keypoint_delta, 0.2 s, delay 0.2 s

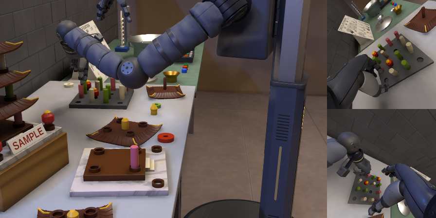R -176 204 1531, 0 100 0, -93 0 37, 96, tips 15 -12 123, 21 106 124, 4 106 125, -13 107 122, -28 104 102. L -296 426 1519, 1 100 0, -6 0 -100, 19, tips 15 -24 124, 15 -71 125, 7 -44 74, -10 -41 66, -21 -39 59. Base. Camera 540, 0 34 94, 100 0 0

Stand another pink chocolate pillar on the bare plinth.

R500500500 L476507573494500501501500501t500500500i500500500m500500500r500500500l500500499 B500500500
